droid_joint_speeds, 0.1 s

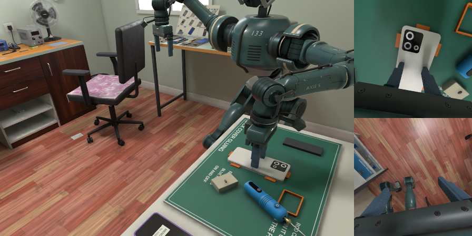R joints -26 135 40 108 -51 82 -138, 397 -252 193, 0 0 -100, 0 -100 0, 110. L joints 101 65 -103 83 95 -87 -52, 490 427 30, 0 1 -100, 94 35 1, 41. Torso joints 253. Base. Camera 967 781 492, -45 -75 -49, -84 54 -5

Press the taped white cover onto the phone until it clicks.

[-0.01, 0.01, 0.00, -0.01, 0.00, 0.00, 0.00, 0.00, -0.05, -0.01, -0.01, -0.01, -0.01, 0.05, 0.00, 0.66, -0.001, 0.000, 0.000, 0.00]
